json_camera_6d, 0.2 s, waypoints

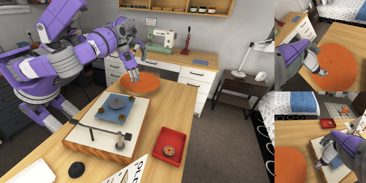R -23 -97 787, 5 58 81, 45 71 -53, 72, tips 15 4 124, 21 91 125, 4 91 125, -12 91 122. L 10 -225 979, -14 96 26, -82 3 -57, 72, tips 15 -4 125, 21 -90 126, 4 -91 125, -12 -91 122. Base. Camera 1423, 3 -83 -56
{"right": {"position": [-0.023, -0.097, 0.787], "rotation": [0.889, -0.396, 0.228, 0.455, 0.712, -0.534], "gripper": 0.072, "thumb": [0.015, 0.004, 0.124], "index": [0.021, 0.091, 0.125], "middle": [0.004, 0.091, 0.125], "ring": [-0.012, 0.091, 0.122]}, "left": {"position": [0.010, -0.225, 0.979], "rotation": [0.555, 0.294, -0.778, -0.819, 0.031, -0.573], "gripper": 0.072, "thumb": [0.015, -0.004, 0.125], "index": [0.021, -0.090, 0.126], "middle": [0.004, -0.091, 0.125], "ring": [-0.012, -0.091, 0.122]}, "base": [0.000, 0.000, 0.000]}

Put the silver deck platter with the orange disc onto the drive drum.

{"right": {"position": [-0.011, -0.111, 0.809], "rotation": [0.959, -0.277, 0.064, 0.265, 0.791, -0.551], "gripper": 0.072, "thumb": [0.015, 0.004, 0.124], "index": [0.021, 0.090, 0.125], "middle": [0.004, 0.091, 0.125], "ring": [-0.012, 0.091, 0.122]}, "left": {"position": [0.025, -0.241, 1.003], "rotation": [0.750, 0.220, -0.623, -0.651, 0.083, -0.755], "gripper": 0.072, "thumb": [0.015, -0.003, 0.125], "index": [0.021, -0.091, 0.126], "middle": [0.004, -0.091, 0.126], "ring": [-0.012, -0.091, 0.122]}, "base": [0.000, 0.000, 0.000]}
